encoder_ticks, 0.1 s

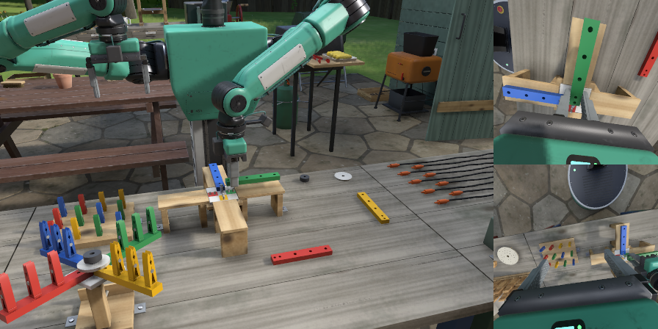R joints 117 66 -83 129 -61 106 -113, 383 -291 321, 0 1 -100, 0 100 1, 110. L joints 116 5 -122 95 -63 61 -14, 537 -46 114, 0 0 -100, 100 0 0, 21. Torso joints 570. Base. Camera 1353 -202 566, -87 21 -44, 24 97 -1
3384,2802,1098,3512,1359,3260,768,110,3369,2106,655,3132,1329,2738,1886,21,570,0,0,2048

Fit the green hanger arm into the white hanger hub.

3384,2803,1098,3512,1359,3260,768,110,3362,2101,652,3127,1324,2734,1888,0,570,0,0,2048
